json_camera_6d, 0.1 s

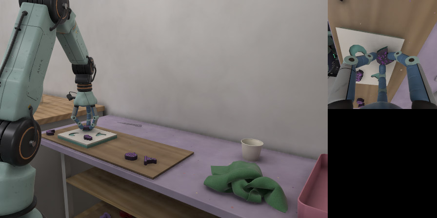R -328 70 1077, -1 97 22, 83 -12 55, 28, tips 0 -22 146, 19 11 146, -19 11 146. Camera 357, 1 -98 -22
{"arm": {"position": [-0.328, 0.070, 1.077], "rotation": [-0.559, -0.191, 0.807, 0.829, -0.118, 0.546], "gripper": 0.028, "thumb": [0.000, -0.022, 0.146], "index": [0.019, 0.011, 0.146], "middle": [-0.019, 0.011, 0.146]}}

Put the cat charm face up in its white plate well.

{"arm": {"position": [-0.328, 0.075, 1.078], "rotation": [-0.559, -0.192, 0.807, 0.829, -0.112, 0.548], "gripper": 0.013, "thumb": [0.000, -0.017, 0.144], "index": [0.012, 0.006, 0.143], "middle": [-0.012, 0.008, 0.144]}}
